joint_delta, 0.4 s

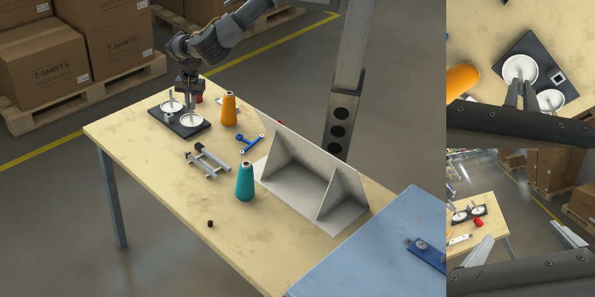R joints 6 61 -51 110 4 -5 -141, 461 -277 251, 69 58 -42, 67 -73 10, 110. L joints 46 37 -79 81 -66 -30 38, 451 300 96, 0 0 -100, 100 9 0, 11. Torso joints 940. Camera -157 1782 1211, 23 -73 -64, -95 -31 1

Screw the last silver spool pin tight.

L555503390516551538001489
